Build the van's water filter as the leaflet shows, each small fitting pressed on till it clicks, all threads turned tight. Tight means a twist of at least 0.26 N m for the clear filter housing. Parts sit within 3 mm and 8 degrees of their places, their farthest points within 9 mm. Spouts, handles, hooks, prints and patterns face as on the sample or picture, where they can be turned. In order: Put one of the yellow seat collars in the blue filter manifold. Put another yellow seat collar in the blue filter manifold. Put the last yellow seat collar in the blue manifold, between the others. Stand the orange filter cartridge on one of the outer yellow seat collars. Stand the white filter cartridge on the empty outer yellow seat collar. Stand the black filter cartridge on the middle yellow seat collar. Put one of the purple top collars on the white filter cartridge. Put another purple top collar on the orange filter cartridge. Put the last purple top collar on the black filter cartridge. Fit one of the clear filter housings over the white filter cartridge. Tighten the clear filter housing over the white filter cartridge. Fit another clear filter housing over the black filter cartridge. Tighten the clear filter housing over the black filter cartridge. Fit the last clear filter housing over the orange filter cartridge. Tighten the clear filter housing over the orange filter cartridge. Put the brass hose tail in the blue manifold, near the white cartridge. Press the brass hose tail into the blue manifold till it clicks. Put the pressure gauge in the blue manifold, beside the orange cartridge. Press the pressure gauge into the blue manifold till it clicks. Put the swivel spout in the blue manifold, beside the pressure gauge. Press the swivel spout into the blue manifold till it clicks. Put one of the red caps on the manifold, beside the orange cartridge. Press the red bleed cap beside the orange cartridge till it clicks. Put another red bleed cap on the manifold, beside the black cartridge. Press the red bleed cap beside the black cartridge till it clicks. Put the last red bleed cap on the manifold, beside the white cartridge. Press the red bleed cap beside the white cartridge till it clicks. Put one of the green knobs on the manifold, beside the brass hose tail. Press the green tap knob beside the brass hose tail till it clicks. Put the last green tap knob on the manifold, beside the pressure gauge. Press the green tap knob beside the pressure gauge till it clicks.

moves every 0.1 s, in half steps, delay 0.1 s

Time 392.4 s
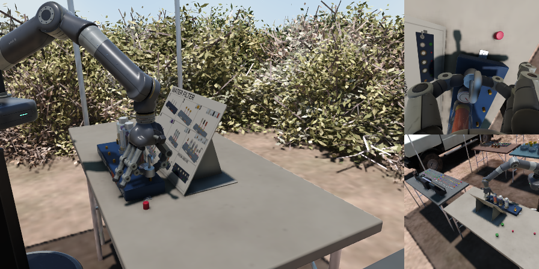C518 R459607491500600500420500440027t500474657i530608670m500524659r470603673e384486530

R498514501
R500514500
R500518500
R500518500i500499500m500472486
hold
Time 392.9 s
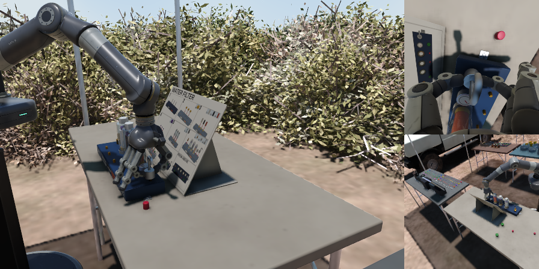C518 R459608491501600500420501440028t500474656i530608670m500525659r470603673e384487530

hold
R500508500i500495503m500472485
R500500500i500493504
R500488500
R498476501
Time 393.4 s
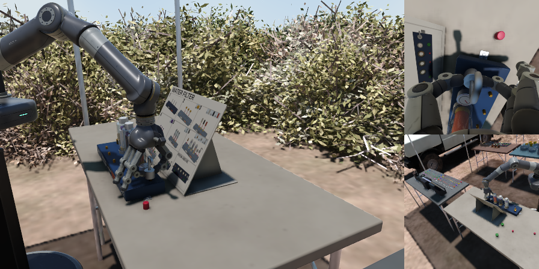C518 R459607491500600500420500441027t500474657i530601674m500525659r470603673e384486531

R498472501
R500478500i500498501
hold
R499496498
hold
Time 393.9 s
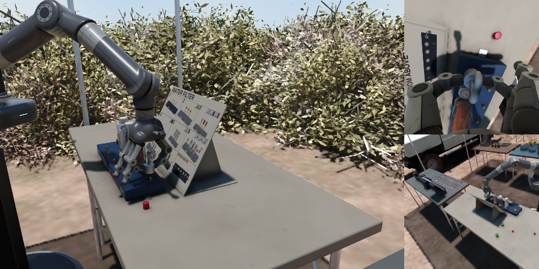C518 R459603491500600500420500440027t500474657i530599675m500525659r470603673e383484531

hold
R500510500
R500518500500498500500
R500522500
R500520500
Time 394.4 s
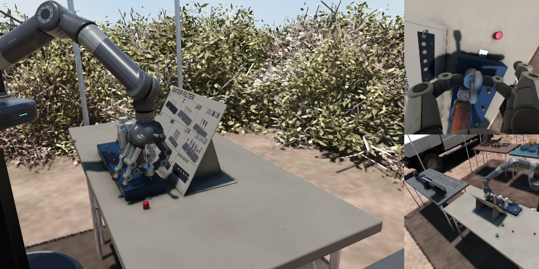C518 R459606491500600500420500440027t500474657i530599675m500525659r470603673e384486531

R498516501
R498512501
R500514500
R500518500
R498518501
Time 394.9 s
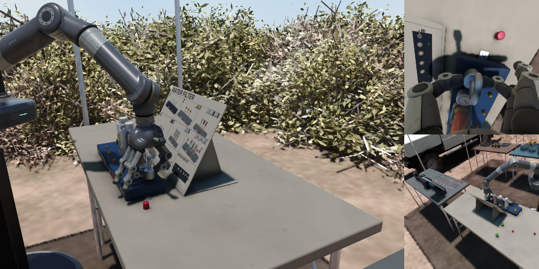C518 R459608491501600500420501440027t500474656i530599675m500525659r470603673e384487530

R498518501
hold
hold
R500508500
R500500500
R498488501
